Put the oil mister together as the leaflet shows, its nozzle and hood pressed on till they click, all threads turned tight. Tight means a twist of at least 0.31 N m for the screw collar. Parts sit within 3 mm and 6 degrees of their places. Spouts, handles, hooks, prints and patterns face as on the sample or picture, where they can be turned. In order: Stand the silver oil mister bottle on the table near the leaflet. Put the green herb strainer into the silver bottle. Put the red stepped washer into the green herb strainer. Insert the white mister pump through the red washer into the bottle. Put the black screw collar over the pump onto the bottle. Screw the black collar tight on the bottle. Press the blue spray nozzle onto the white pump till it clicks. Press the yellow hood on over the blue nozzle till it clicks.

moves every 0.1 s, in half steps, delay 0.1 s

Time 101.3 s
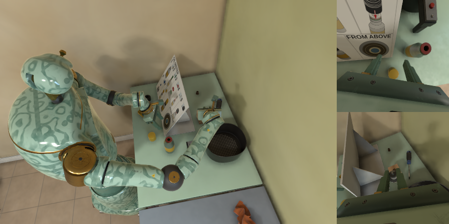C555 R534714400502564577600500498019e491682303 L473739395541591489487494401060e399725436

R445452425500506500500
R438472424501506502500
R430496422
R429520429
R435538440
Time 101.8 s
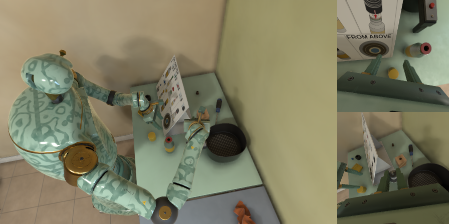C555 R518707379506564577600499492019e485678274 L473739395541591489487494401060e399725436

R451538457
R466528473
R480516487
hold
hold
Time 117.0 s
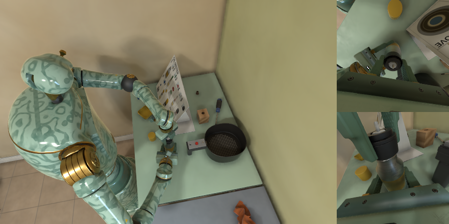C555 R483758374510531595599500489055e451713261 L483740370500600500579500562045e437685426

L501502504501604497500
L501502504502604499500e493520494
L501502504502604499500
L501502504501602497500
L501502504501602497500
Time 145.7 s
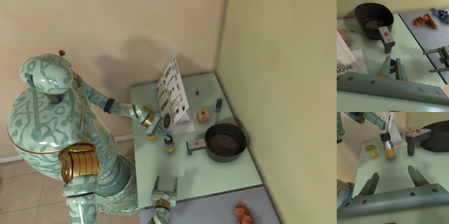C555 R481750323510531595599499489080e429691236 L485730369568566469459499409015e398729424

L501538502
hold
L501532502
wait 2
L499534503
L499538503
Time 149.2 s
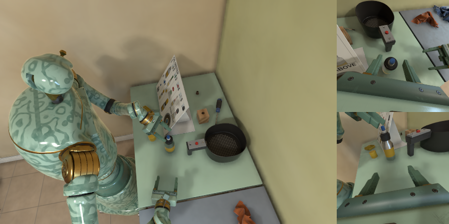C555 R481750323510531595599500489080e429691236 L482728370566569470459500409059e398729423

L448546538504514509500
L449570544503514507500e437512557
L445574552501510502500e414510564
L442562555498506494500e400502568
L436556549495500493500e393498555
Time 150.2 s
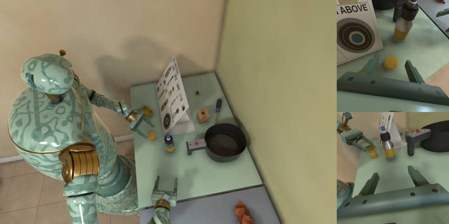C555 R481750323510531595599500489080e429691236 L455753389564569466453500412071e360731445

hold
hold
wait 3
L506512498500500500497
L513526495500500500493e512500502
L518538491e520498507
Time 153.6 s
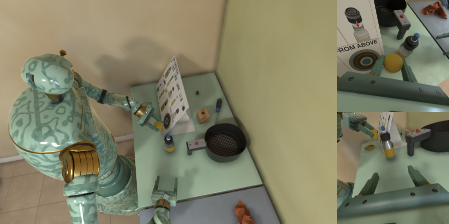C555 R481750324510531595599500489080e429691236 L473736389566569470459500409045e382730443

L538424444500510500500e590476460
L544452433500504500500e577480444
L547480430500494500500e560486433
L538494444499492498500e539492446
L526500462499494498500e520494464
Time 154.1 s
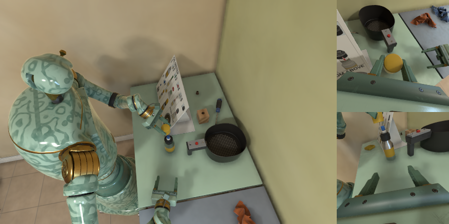C555 R481751323510531595599500489080e429691236 L485722372565570469457500410045e404724431

L510502483
hold
hold
hold
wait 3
L497504499
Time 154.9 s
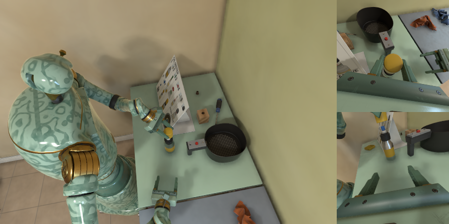C555 R481750323510531595599500489080e429691236 L487722369566569470459500409045e407723426

L494508500
L494508500
L498506501
L500508500
L500512500
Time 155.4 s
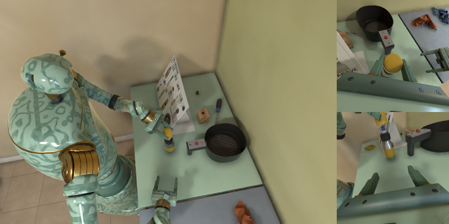C555 R481750323510531595599500489080e429691236 L486724369566569470459500409045e405724426

L500518500
L498524501
L498528501
L500526500
L500522500
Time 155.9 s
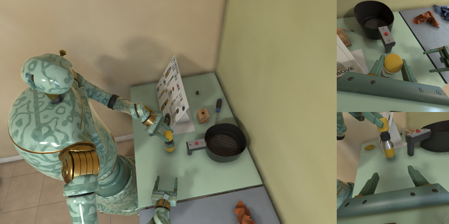C555 R481750323510531595599500489080e429691236 L486730369565569470459500409045e403725428

L498518501
L498516501
hold
hold
L500506500
L500498500
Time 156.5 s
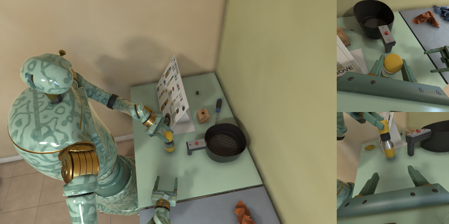C555 R481750323510531595599500489080e429691236 L486731369566569470459499409045e402725429

L498496501
L496496501
L497500503
L500506500e495504493
L500510500
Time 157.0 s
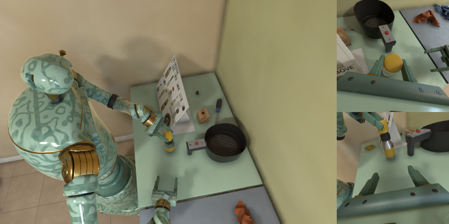C555 R481750323510531595599500489080e429691236 L486731369566569470459500409045e402725429

L498516501
hold
hold
hold
L502506499
L503498497
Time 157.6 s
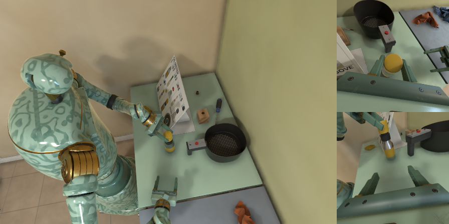C555 R481750323510531595599500489080e429691236 L486731369566568469459499409045e401726429

L504496494
hold
L500500500
L500506500
L500512500
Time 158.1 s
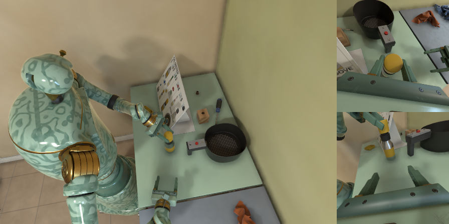C555 R481750323510531595599500489080e429691236 L486731369565569470459500409045e403726428

L500516500
hold
L500518500
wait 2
L500522500
L500528500
L500532500
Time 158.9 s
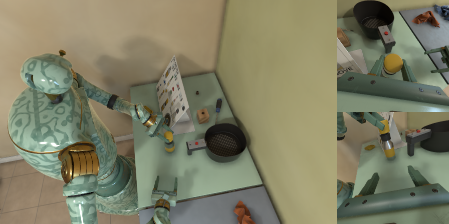C555 R481750323510531595599499489080e429691236 L487731369566569470459500409045e403726428

L500538500
hold
hold
L500526500
L500514500
L502504499
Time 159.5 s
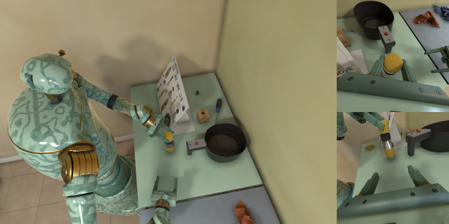C555 R481750323510531595599499489080e429691236 L486731369566569470459501409045e403726429

L500494500
L500486500e503500490
L500482500
L498490501
hold
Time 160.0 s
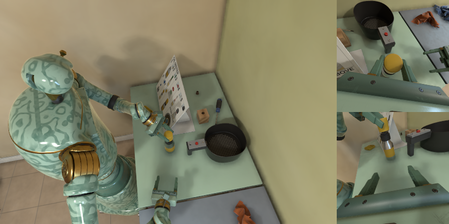C555 R481750323510531595599500489080e429691236 L487729369565569470459500409045e404725427

hold
L496504501
L494508502
L496508501
L498508501
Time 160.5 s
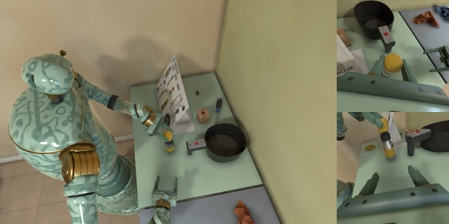C555 R481750323510531595599500489080e429691236 L486730369566569470459500409045e403726428

L498510501
L498512501
L500512500
L500514500
L500508500
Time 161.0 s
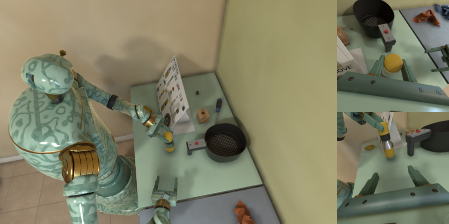C555 R481750323510531595599500489080e429691236 L486732369566569470459500409045e402726429

hold
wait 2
L498514501
L498522501
L500530500
L500536500
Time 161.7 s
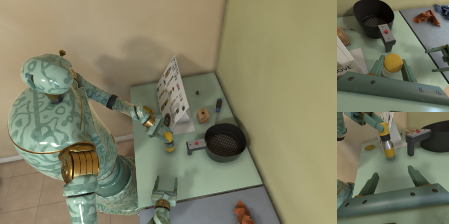C555 R481750323510531595599500489080e429691236 L486733369567568470459501409045e401726429

L501538502
hold
hold
L501526502
L501514502
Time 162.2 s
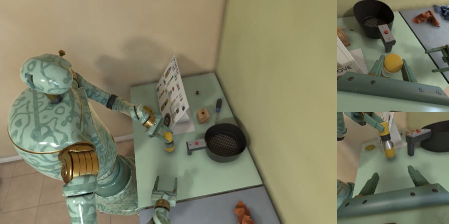C555 R481750323510531595599499489080e429691236 L486733369567568470459501409045e401726429

L500504500
L498494501
L498488501e504498488
L500482500
L499488498
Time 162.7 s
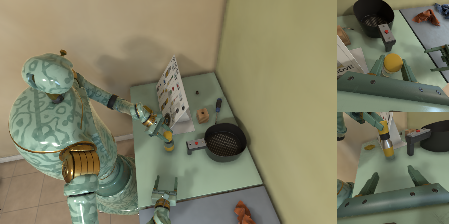C555 R481750324510531595599500489080e429691236 L486732369565570470459500409045e402726428

hold
hold
L498502501
L498508501
L498512501
L500510500
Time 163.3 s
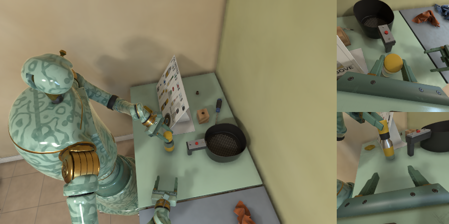C555 R481750323510531595599500489080e429691236 L486731369565569470459500409045e402726428

hold
L498502501500500500526
hold
L500500500
hold
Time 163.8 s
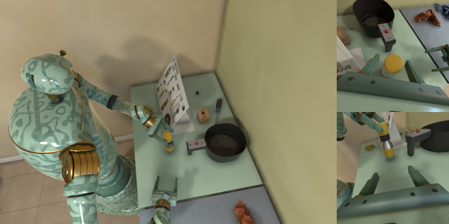C555 R481750323510531595599500489080e429691236 L486733369565569470459500409071e401726429

hold
hold
L494486502
L489470504
L483454507
L479438513
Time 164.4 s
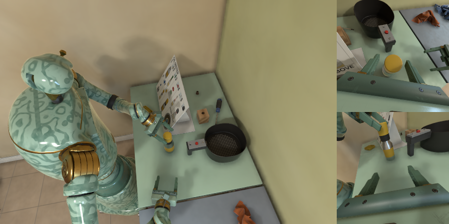C555 R481750323510531595599500489080e429691236 L485730369566569470459500409071e402726429

L477428524e514492492
L477424535e517490495
L476418544e524484501
L477418546
L478424543
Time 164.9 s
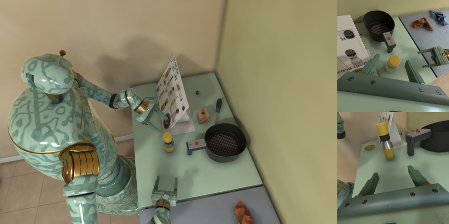C555 R481750323510531595599500489080e429691236 L479710377566569470459500409071e406723428

L481432540e536470516
L486450529e530474516
L492468518e522478517
L497484510e511486511
Le503494503
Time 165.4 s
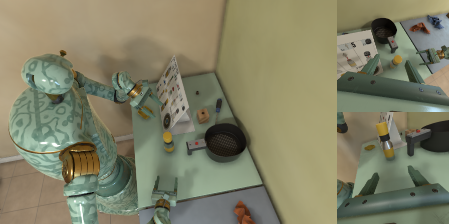C555 R481750323510531595599500489080e429691236 L474694386566569470459500409071e414717433

L498500501
hold
hold
hold
hold
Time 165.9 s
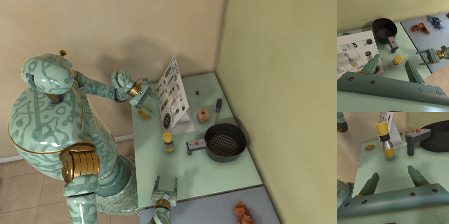C555 R481750324510531595599500489080e429691236 L474694387565569470459500409071e414716433

hold
hold
hold
hold
hold
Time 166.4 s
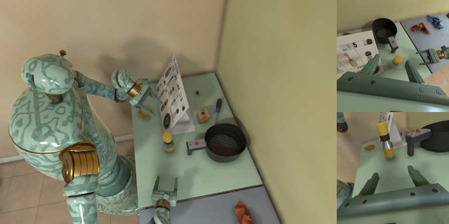C555 R481750323510531595599500489080e429691236 L474694386565569470459500409071e414716433

done
